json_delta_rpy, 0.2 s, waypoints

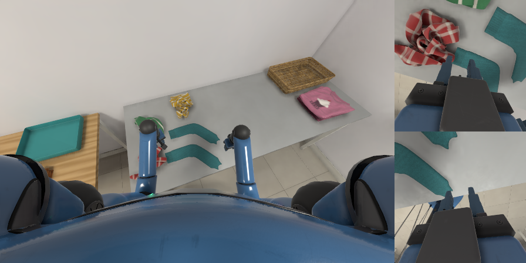R 413 -195 956, 10 2 -99, 29 -96 1, 36. L 437 233 964, 10 3 -99, 56 -83 3, 37. Base. Head 0 60. Camera 97 0 1700, 50 0 -87, 0 -100 0

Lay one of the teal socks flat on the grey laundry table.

{"right": {"position": {"x": -15.0, "y": 20.0, "z": -15.0}, "rotation": {"roll": -0.5, "pitch": 1.9, "yaw": 7.6}}, "left": {"position": {"x": -5.0, "y": -10.0, "z": -20.0}, "rotation": {"roll": -1.2, "pitch": 1.9, "yaw": 15.1}}, "base": {"forward": -0.2, "left": 0.3, "turn_left": 0.0}}
